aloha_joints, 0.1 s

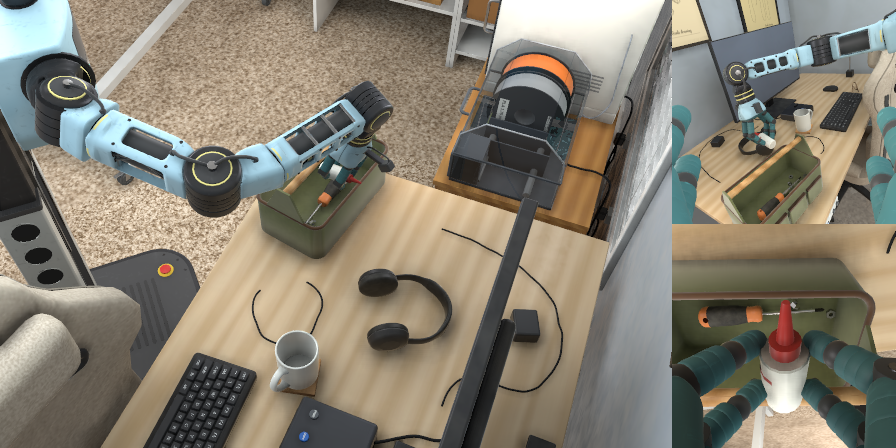R joints 72 51 -69 70 -88 97 -16, 526 -311 203, -15 22 -96, -83 -55 0, 21, tips 19 -18 131, 19 19 131, -19 19 131, -19 -19 131. L joints 53 28 -16 80 -56 92 -155, 501 117 471, -20 -98 -7, -96 21 -18, 112, tips 19 66 131, 19 -66 131, -19 -66 131, -19 66 131. Torso joints 750. Camera 156 -1197 1298, 23 56 -80, 93 -38 0
[0.922, 0.485, -0.286, 1.393, -0.981, 1.613, -2.711, 1.00, 0.019, 0.066, 0.131, 0.019, -0.066, 0.131, -0.019, -0.066, 0.131, -0.019, 0.066, 0.131, 1.251, 0.886, -1.201, 1.219, -1.531, 1.685, -0.277, 0.19, 0.019, -0.018, 0.131, 0.019, 0.019, 0.131, -0.019, 0.019, 0.131, -0.019, -0.019, 0.131, 0.750]

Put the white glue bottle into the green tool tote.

[0.922, 0.485, -0.286, 1.393, -0.981, 1.613, -2.711, 1.00, 0.019, 0.066, 0.131, 0.019, -0.066, 0.131, -0.019, -0.066, 0.131, -0.019, 0.066, 0.131, 1.244, 0.888, -1.203, 1.223, -1.532, 1.677, -0.277, 0.06, 0.019, -0.009, 0.127, 0.019, 0.004, 0.125, -0.019, 0.001, 0.125, -0.019, -0.002, 0.125, 0.750]
